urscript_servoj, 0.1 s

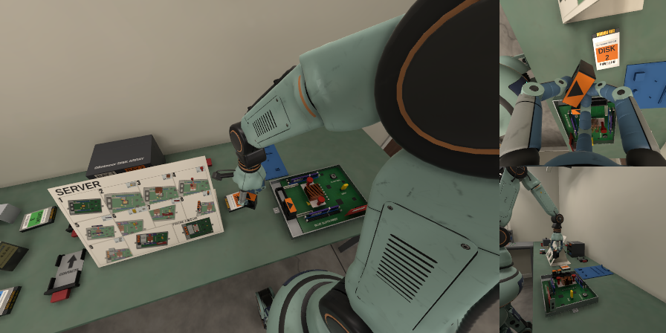R joints -17 7 128 1 40 54, 332 112 159, -3 3 -100, 79 -61 -4, 15, tips 0 -26 146, 7 9 142, -5 9 142. Torso joints 300. Base. Camera 43 190 695, 59 -17 -79, -27 -96 0
servoj([-0.2952, 0.1281, 2.2265, 0.0098, 0.7030, 0.9417])
rq_move(228)
set_thumb([0.000, -0.026, 0.146])
set_index([0.007, 0.009, 0.142])
set_middle([-0.005, 0.009, 0.142])
set_torso([0.300])
set_base([0.000, 0.000, 0.0000])

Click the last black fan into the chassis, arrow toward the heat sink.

servoj([-0.1148, 0.1272, 2.2266, 0.0516, 0.7000, 1.0871])
rq_move(229)
set_thumb([0.000, 0.011, 0.124])
set_index([0.002, -0.016, 0.131])
set_middle([0.002, -0.019, 0.128])
set_base([0.000, 0.000, -0.0001])
